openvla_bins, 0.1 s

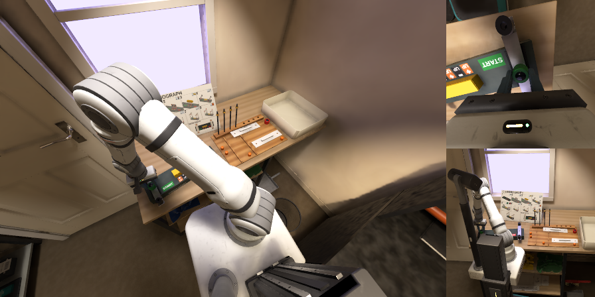R -353 179 727, 0 59 81, -90 35 -25, 34. Base. Head -23 54. Camera 776, 0 -59 -81

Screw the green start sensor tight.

128 128 128 128 139 143 0 128 128 128 128 128
